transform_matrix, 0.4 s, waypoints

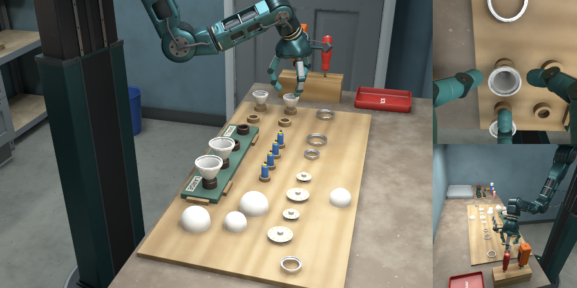R 395 291 93, 0 0 -100, -23 -97 0, 57, tips 0 -37 152, 32 18 152, -32 18 152. Base. Camera 972 -962 642, -49 73 -47, 84 55 -3
matrix: 0.974 -0.227 0.005 0.395 -0.227 -0.974 -0.004 0.291 0.006 0.003 -1.000 0.093; gripper: 0.057; thumb: 0.000 -0.037 0.152; index: 0.032 0.018 0.152; middle: -0.032 0.018 0.152
base: 0.000 0.000 0.000

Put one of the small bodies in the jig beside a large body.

matrix: 0.973 -0.229 0.006 0.393 -0.229 -0.973 -0.001 0.290 0.006 0.000 -1.000 0.073; index: 0.031 0.019 0.152; middle: -0.032 0.019 0.152
base: 0.000 0.000 -0.001
